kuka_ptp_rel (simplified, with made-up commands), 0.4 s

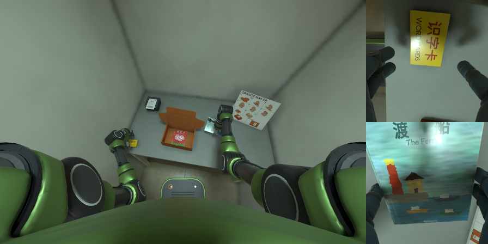R joints 7 15 73 7 -109 17, 559 -274 863, 29 -11 -95, 87 -37 31, 115, tips 0 -67 146, 12 65 147, -12 65 147. L joints 32 -5 93 27 -57 135, 447 402 846, 0 0 -100, 100 -6 0, 84, tips 0 51 146, 12 -50 147, -12 -51 147. Torso joints 755. Base. Head 0 60. Camera 101 0 1743, 50 0 -87, 0 -100 0

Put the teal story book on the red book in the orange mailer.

R: PTP_REL {A1 1.77, A2 -14.98, A3 21.17, A4 15.63, A5 8.29, A6 39.00}
R: GRIP(100.2)
L: PTP_REL {A1 0.00, A2 0.03, A3 -0.06, A4 0.00, A5 0.01, A6 0.00}
L: GRIP(84.0)
